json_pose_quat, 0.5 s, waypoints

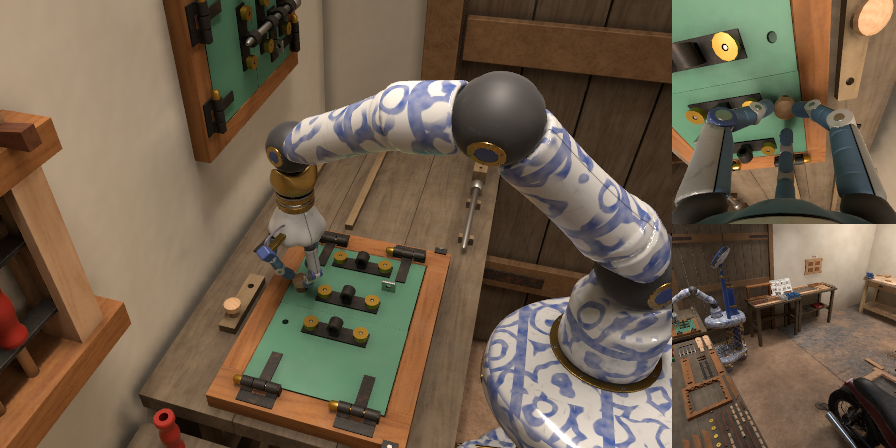R 553 -3 872, 0 0 -100, 76 -65 0, 33, tips 0 -22 147, 15 10 146, -28 20 151. Base. Camera 274 645 1557, 24 -73 -64, -95 -30 -1
{"arm": {"position": [0.553, -0.003, 0.872], "rotation": [0.001, -0.908, -0.420, 0.001], "gripper": 0.033, "thumb": [0.000, -0.022, 0.147], "index": [0.015, 0.010, 0.146], "middle": [-0.028, 0.020, 0.151]}, "base": [0.000, 0.000, 0.000]}

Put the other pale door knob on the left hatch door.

{"arm": {"position": [0.555, -0.002, 0.883], "rotation": [0.002, -0.908, -0.420, 0.004], "gripper": 0.029, "index": [0.019, 0.011, 0.147], "middle": [-0.019, 0.011, 0.147]}}
